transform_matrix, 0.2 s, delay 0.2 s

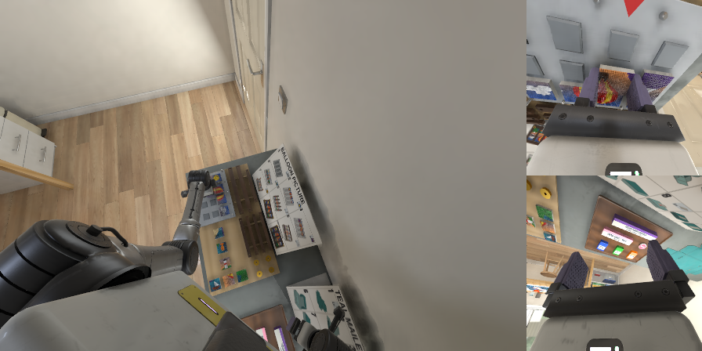R 75 -210 1077, -20 7 -98, -7 -100 -6, 94. L 291 412 861, 0 0 -100, 63 77 0, 44. Base. Camera 207 31 1794, 30 20 -93, 56 -83 0
right matrix: 0.977 -0.068 -0.204 0.075 -0.054 -0.996 0.072 -0.210 -0.208 -0.059 -0.976 1.077; gripper: 0.094
left matrix: -0.773 0.635 -0.003 0.291 0.635 0.773 -0.001 0.412 0.002 -0.002 -1.000 0.861; gripper: 0.044
base: 0.000 0.000 0.000

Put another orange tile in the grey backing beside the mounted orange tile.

right matrix: 0.977 -0.068 -0.204 0.074 -0.054 -0.996 0.072 -0.210 -0.208 -0.059 -0.976 1.077
left matrix: -0.772 0.635 -0.003 0.291 0.635 0.772 0.000 0.412 0.002 -0.002 -1.000 0.855; gripper: 0.035
